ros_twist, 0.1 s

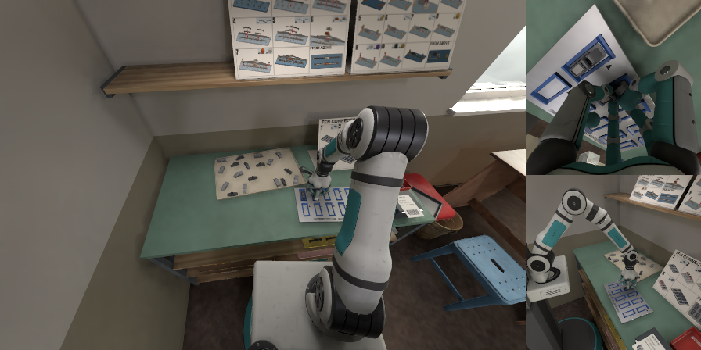R 540 -83 34, -5 -3 -100, 6 -100 3, 12, tips 0 -15 147, 25 -8 108, 7 11 146, -8 11 146, -25 -9 108. Base. Camera 20 187 794, 64 1 -77, 1 -100 0

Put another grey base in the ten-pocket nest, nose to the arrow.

twist: {linear: {x: 0.000, y: 0.000, z: 0.000}, angular: {x: 0.00, y: 0.00, z: 0.00}}
gripper: {position: 0.000}
thumb: {thumb_x: 0.000, thumb_y: 0.000, thumb_z: 0.000}
index: {index_x: 0.000, index_y: 0.000, index_z: 0.000}
middle: {middle_x: 0.000, middle_y: 0.000, middle_z: 0.000}
ring: {ring_x: 0.000, ring_y: 0.000, ring_z: 0.000}
little: {little_x: 0.000, little_y: 0.000, little_z: 0.000}
cmd_vel: {linear: {x: 0.000, y: 0.000}, angular: {z: 0.00}}
